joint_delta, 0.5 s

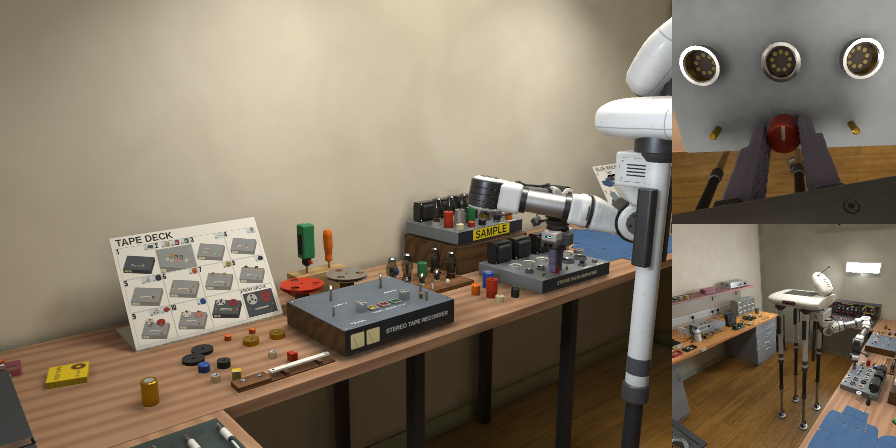R joints -44 99 93 135 -94 -81 -100, 552 -136 70, 0 0 -100, 16 -99 0, 24. Torso joints 609. Base. Camera -560 1444 610, 81 -55 -21, -57 -82 -3

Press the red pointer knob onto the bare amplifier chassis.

R502502511497505509502476 T498 B500500500
